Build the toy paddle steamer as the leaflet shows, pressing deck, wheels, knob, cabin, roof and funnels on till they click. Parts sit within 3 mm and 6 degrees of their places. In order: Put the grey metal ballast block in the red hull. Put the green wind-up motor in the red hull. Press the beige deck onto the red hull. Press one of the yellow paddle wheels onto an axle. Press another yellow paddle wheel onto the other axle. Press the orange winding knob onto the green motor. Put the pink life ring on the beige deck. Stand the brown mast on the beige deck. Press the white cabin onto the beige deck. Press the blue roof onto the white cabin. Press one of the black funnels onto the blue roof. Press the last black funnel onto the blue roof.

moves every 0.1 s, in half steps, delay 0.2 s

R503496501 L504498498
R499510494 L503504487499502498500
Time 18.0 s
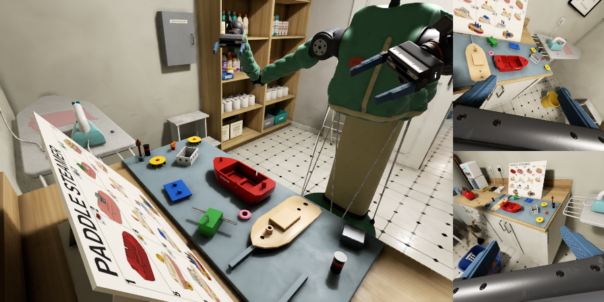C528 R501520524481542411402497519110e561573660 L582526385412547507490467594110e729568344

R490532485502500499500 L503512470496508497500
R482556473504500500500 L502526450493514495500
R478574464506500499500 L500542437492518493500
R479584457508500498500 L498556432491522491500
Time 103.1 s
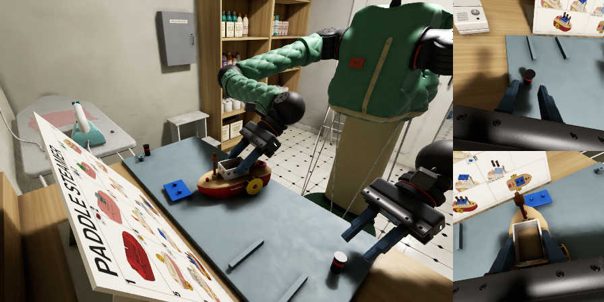C528 R504578375431564466455499589047e506544515 L558583316429564471462500593035e724541334

hold
R499508503
R499516503
R496524502
R496532500
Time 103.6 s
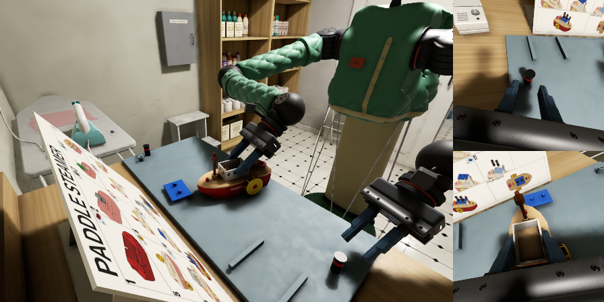C528 R504578374431564466455499589047e507545515 L558582316429564471462500593035e724541334

R496538500e506510490
R494542501e503500492
hold
hold
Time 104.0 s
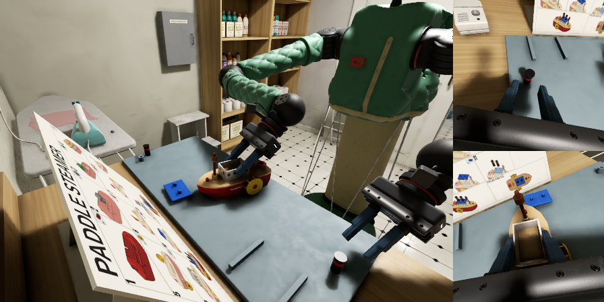C528 R504578374430563465455500589047e506543515 L559582316429564471462500593035e723541334

hold
hold
R496524502
R499508503504498498510
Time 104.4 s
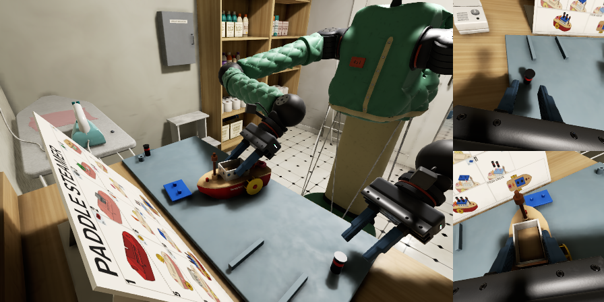C528 R504578374430562465455500589047e506543515 L558583316429564471462500593035e723541334

R502502504504498498509
R502500504
hold
hold
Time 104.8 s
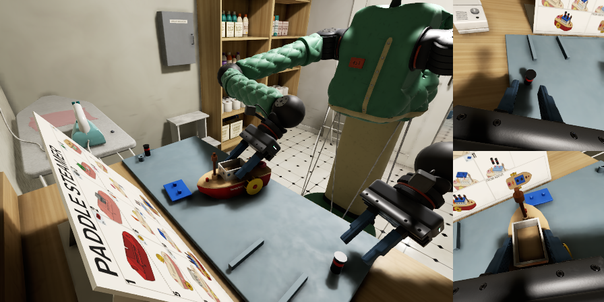C528 R504580374431564466455499589056e506543515 L558584315429564471462500593035e723541334

hold
R503492505
R510476506
R519456511
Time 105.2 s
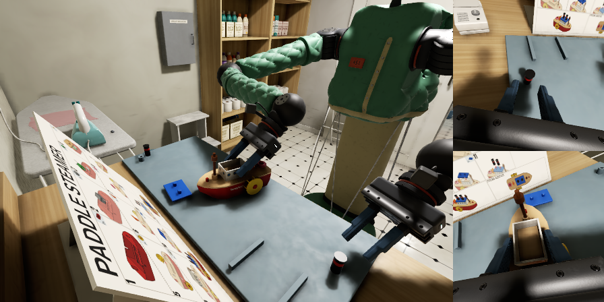C528 R504578375431564466454498589056e506542515 L559582316429564471462500593035e724541334

R528438515500492500500
R526430516500482500516
R503438514498472501500e482470536
R476456510498466501500e480476550
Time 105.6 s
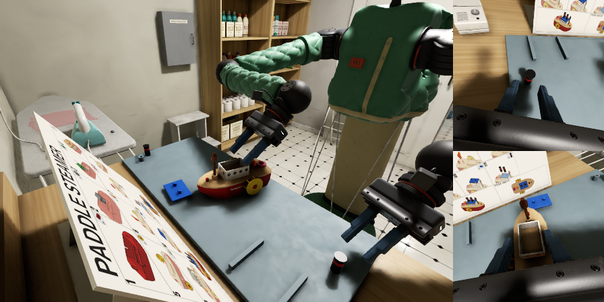C528 R509566377433564461448498586056e504537518 L558583316429564471462500593035e724541334

R455474509498464501500e483488555
R446488504498462501500e485496556
R447494501497462499500e488494548
R448492503497464499500
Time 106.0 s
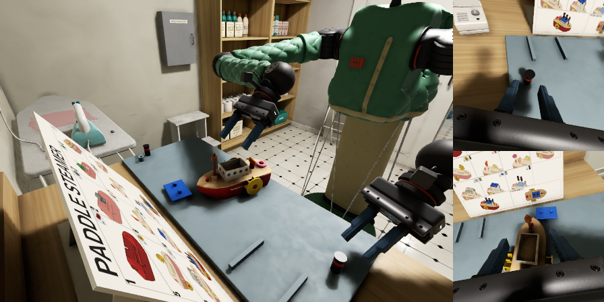C528 R503560378444563446430499571072e500533528 L558582316429564471462500593035e724541334

R449492505498464501500
R447496506498462501500
R447496506498462501500
R448498508498462501500
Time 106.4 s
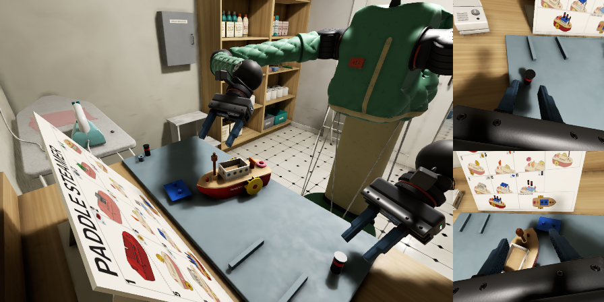C528 R490560378463562431411499546072e497530543 L558583316429564471462500593035e724541334

R450500507500464500500
R450502507499464498500
R448504508497462499500
R449508509498464501500
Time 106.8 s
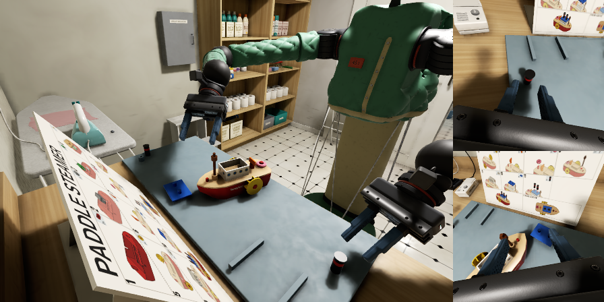C528 R480560379482562424403499523072e496527548 L558583316429564471462500593035e724541334

R455514509498464501500
R458522510497462499500
R462532510497462499500
R469538509498462501500
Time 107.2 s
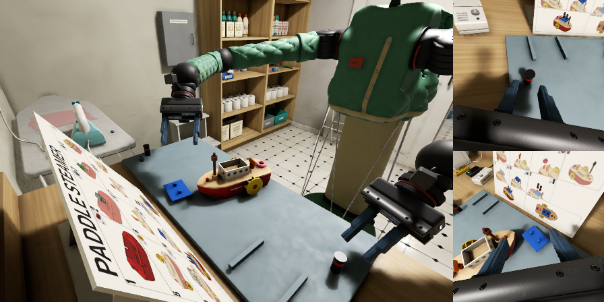C528 R467564380506561421400500492072e496533547 L558583316429564471462500593035e724541334

R478544504498462501500
R482546500497464499500
R492548493497464499500
R503546483498468501500
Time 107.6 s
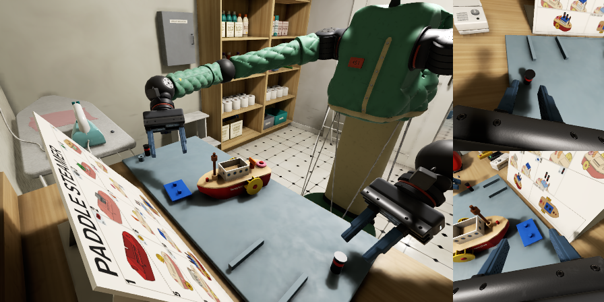C528 R461573381527560424406500467072e499541540 L558583316429564471462500593035e724541334

R514538475498478501500
R517524476500490500500
R512512488
hold
